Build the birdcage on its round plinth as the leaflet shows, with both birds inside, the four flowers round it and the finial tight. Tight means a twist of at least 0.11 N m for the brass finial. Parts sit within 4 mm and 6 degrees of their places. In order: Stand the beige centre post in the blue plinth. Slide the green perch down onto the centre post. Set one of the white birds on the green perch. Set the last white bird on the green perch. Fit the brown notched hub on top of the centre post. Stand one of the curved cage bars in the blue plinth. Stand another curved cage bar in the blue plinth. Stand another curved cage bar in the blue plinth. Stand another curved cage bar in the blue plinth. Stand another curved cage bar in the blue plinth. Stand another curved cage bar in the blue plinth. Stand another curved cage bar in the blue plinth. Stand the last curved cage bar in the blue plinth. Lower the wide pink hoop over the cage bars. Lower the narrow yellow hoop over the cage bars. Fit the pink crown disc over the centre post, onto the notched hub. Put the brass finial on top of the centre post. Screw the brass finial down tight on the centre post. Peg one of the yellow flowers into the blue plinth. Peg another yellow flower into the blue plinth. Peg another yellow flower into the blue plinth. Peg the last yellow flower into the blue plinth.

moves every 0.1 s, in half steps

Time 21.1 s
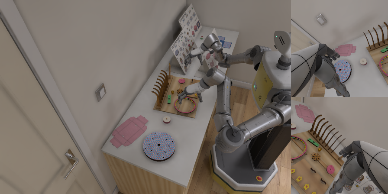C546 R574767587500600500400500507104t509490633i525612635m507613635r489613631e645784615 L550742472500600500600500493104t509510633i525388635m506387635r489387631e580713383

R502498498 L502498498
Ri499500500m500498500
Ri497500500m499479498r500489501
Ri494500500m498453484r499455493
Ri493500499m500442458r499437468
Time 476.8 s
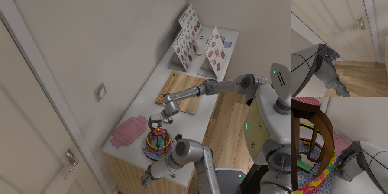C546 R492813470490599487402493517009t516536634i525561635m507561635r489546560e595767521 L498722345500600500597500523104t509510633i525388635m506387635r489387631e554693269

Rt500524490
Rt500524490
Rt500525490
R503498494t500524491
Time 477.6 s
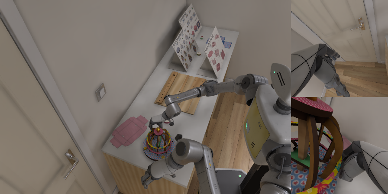C546 R493813466490599487402492517009t516536634i525561635m507561635r489546560e596768520 L498722345500600500597500523104t509510633i525388635m506387635r489387631e554693269

R504502496t499524491
R502502500t499524491
R502502500t499524491
R502502500t499524491
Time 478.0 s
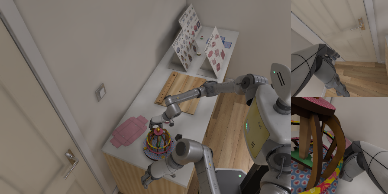C546 R493814466490599487402492518009t516536634i525561635m507561635r489546560e596769519 L498722345500600500597500523104t509510633i525388635m506387635r489387631e554693269

R502502500t499524491
Rt499524491
Rt499524491
Rt499524491
Rt499524491m499490496
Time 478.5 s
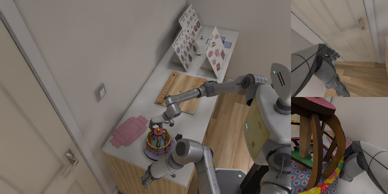C546 R493814466489599487402492518009t516536634i525561635m507561635r489546560e596769519 L498722345500600500597500523104t509510633i525388635m506387635r489387631e554693269

Rt499524491
R502502500t499524491
R502504500t499524491i498486494
Rt499524491m500490495
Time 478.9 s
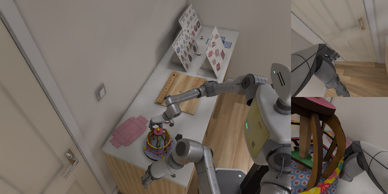C546 R493814466489599487402492518009t516536634i526561635m506561635r489546560e596769519 L498722345500600500597500523104t509510633i525388635m506387635r489387631e554693269

Rt499524491
Rt499524491i497487495
Rt499524491
Rt499524491
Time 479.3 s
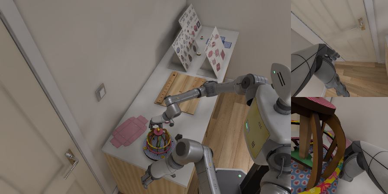C546 R493814466489599487402492518009t516536634i527561635m507561635r489546560e596769519 L498722345500600500597500523104t509510633i525388635m506387635r489387631e554693269

R502500500t499524491
R502498500t499524491
R502494500t499524491
R502492500t499524491e500502496
R501492508t499524491e500500498
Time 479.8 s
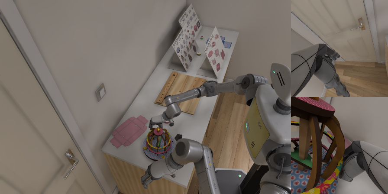C546 R493814466490599487402492518009t516536634i527561635m507561635r489546560e596769519 L498722345500600500597500523104t509510633i525388635m506387635r489387631e554693269

R499496514t499524491
R497498518t499524491
R497498518t499524491
Rt499524491
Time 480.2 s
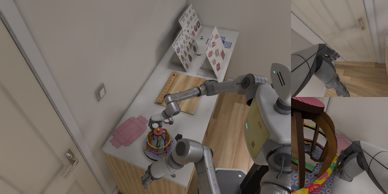C546 R493813469490599487402492518009t516536634i527561635m507561635r489546560e596767521 L498722345500600500597500523104t509510633i525388635m506387635r489387631e554693269

Rt499524491
R502498500t499524491
Rt499524491
R502498500t499524491
R503498494t499524491i496487494
R505500486500500498500t499524491
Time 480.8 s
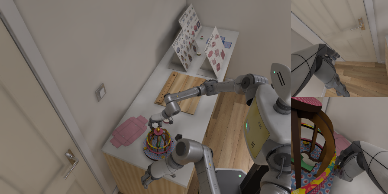C546 R493813469490599487402492518009t516536634i526561635m507561635r489546560e596767521 L498722345500600500597500523104t509510633i525388635m506387635r489387631e554693269

R505500482t499524491
R505500484500500498500t499524491
R505500490t499524491
R504500496t499524491
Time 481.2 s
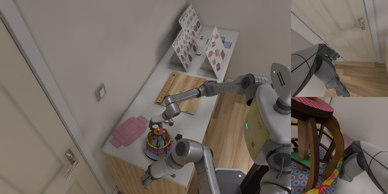C546 R493814466491599487402494518009t516536634i525561635m507561635r489546560e595768519 L498722345500600500597500523104t509510633i525388635m506387635r489387631e554693269

R502502500t499524491
R502504500t499524491
Rt499524491
R502502500t499524492
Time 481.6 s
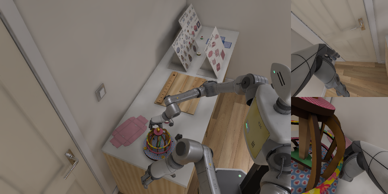C546 R493814466491599487402493518009t516536634i525561635m507561635r489546560e595768519 L498722345500600500597500523104t509510633i525388635m506387635r489387631e554693269

Rt499524491
Rt499524491
Rt499525491m499491496
Rt499525491
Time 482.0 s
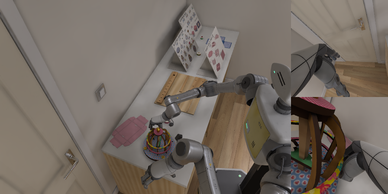C546 R493814466491599487402493518009t516536634i525561635m507561635r489546560e595768519 L498722345500600500597500523104t509510633i525388635m506387635r489387631e554693269

Rt499525491i498487495
R502500500t499524491
R502498500t499524491
R502496500t499525491
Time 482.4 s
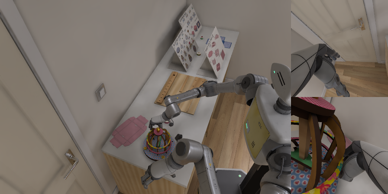C546 R493814466491599487402494518009t516536634i526561635m506561635r489546560e595768519 L498722345500600500597500523104t509510633i525388635m506387635r489387631e554693269

R502492502t499525491
R499492508t499524491
R497494516t498524491
R497496518t498524491
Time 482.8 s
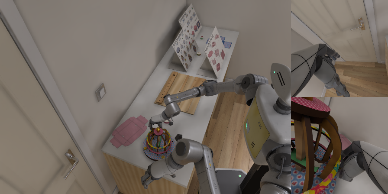C546 R493813467491599487402494518009t516536634i526561635m506561635r489546560e595767520 L498722345500600500597500523104t509510633i525388635m506387635r489387631e554693269

R497498516t498524491e500498502
R499498510t498524491e500502498
Rt498524491
Rt498524491
Rt498524491
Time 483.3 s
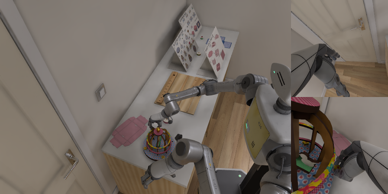C546 R492813470491599487402494518009t516536634i526561635m506561635r489546560e595767521 L498722345500600500597500523104t509510633i525388635m506387635r489387631e554693269

Rt498524491
R503498494t498524491
R505500486t498524491
R505500482500500498500t498524491
R505500484t498524491
